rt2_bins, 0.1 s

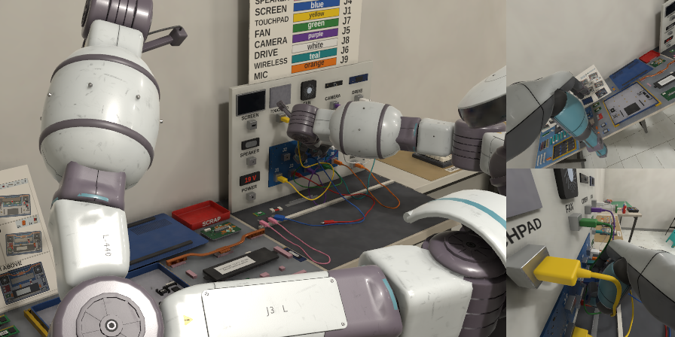R 1031 -404 123, 53 -9 -84, -9 -99 5, 3, tips 22 40 132, 27 73 135, 9 55 78. L 606 460 484, 0 0 -100, -100 0 0, 119, tips 21 14 152, 30 -130 154, 6 -130 154. Base. Camera -397 959 887, 72 -58 -38, -63 -78 1

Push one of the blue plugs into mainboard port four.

0 128 128 128 135 129 127 255 128 128 128 128 128 128 128 128 128 128 128 128 128 128 128 0 128 128 128 128 128 128 128 128 128 128 128 128
